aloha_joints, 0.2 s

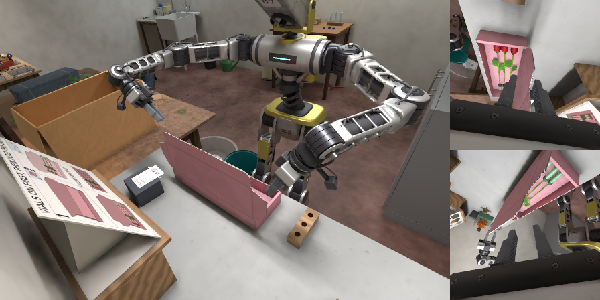R joints 95 40 -93 43 -43 98 47, 548 -260 1103, -14 69 -71, -67 -60 -44, 30. L joints 83 49 -80 74 108 -75 -71, 555 232 1031, 13 -48 -87, 99 -3 16, 30. Torso joints 462. Base. Camera 955 456 1535, -56 -55 -62, -64 77 -11
[1.456, 0.854, -1.393, 1.298, 1.877, -1.312, -1.248, 0.27, 1.660, 0.699, -1.631, 0.750, -0.744, 1.713, 0.814, 0.27, 0.462, 0.000, 0.000, 0.000]

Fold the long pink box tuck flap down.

[1.459, 0.849, -1.396, 1.292, 1.874, -1.320, -1.244, 0.27, 1.606, 0.721, -1.620, 0.720, -0.654, 1.675, 1.049, 0.27, 0.462, 0.000, 0.000, 0.000]
